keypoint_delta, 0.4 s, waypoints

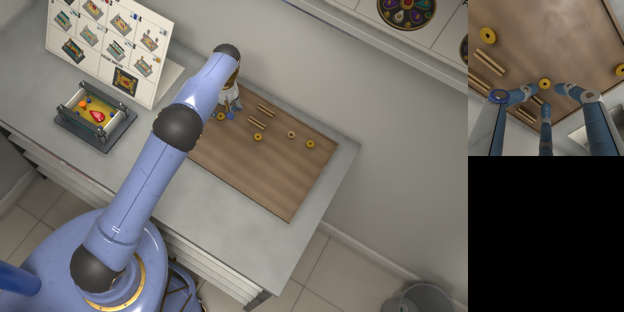R 46 1163 665, 0 100 0, -96 0 29, 33, tips 0 -24 147, 21 12 146, -21 12 146. Base. Camera 2079, 7 91 40, 100 -7 0

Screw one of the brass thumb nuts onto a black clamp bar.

R501546501507499501498500503t500500500i500500500m500500500 B500500500
